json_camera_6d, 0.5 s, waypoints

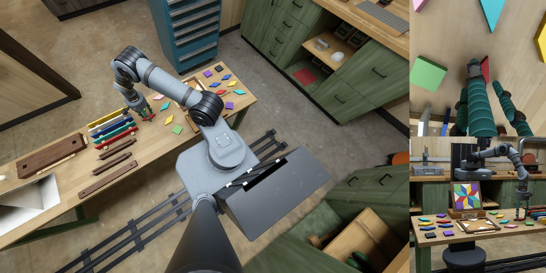R -387 -139 927, 0 36 93, 100 -2 0, 59. Base. Camera 839, 0 -36 -93
{"arm": {"position": [-0.387, -0.139, 0.927], "rotation": [-0.017, -0.931, 0.364, 1.000, -0.016, 0.005], "gripper": 0.059}, "base": [0.000, 0.000, 0.000]}

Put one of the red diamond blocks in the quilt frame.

{"arm": {"position": [-0.386, -0.139, 0.929], "rotation": [-0.017, -0.932, 0.363, 1.000, -0.015, 0.006], "gripper": 0.039}, "base": [0.000, 0.000, 0.000]}
